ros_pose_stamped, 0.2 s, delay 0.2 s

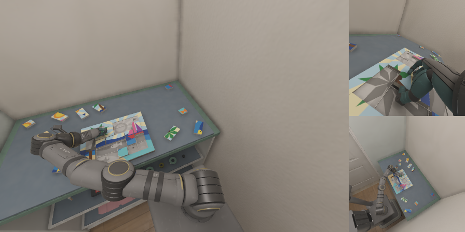R 497 322 34, 42 -12 -90, 2 -99 14, 24, tips 13 14 91, 14 64 92, 5 38 54. Base. Camera 11 127 582, 61 -28 -74, -41 -91 0
pose: {position: {x: 0.4971, y: 0.3216, z: 0.0344}, orientation: {x: 0.975, y: 0.025, z: 0.211, w: 0.065}}
gripper: {position: 0.0242}
thumb: {thumb_x: 0.0134, thumb_y: 0.0141, thumb_z: 0.0907}
index: {index_x: 0.0138, index_y: 0.0641, index_z: 0.0919}
middle: {middle_x: 0.0053, middle_y: 0.0378, middle_z: 0.0538}
base: {forward: 0.0000, left: 0.0000, turn_left: 0.000}

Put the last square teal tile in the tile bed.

pose: {position: {x: 0.4975, y: 0.3219, z: 0.0287}, orientation: {x: 0.975, y: 0.024, z: 0.211, w: 0.065}}
gripper: {position: 0.0092}
thumb: {thumb_x: 0.0131, thumb_y: 0.0170, thumb_z: 0.0898}
index: {index_x: 0.0144, index_y: 0.0599, index_z: 0.0906}
middle: {middle_x: 0.0053, middle_y: 0.0378, middle_z: 0.0534}
base: {forward: -0.0001, left: 0.0000, turn_left: 0.000}
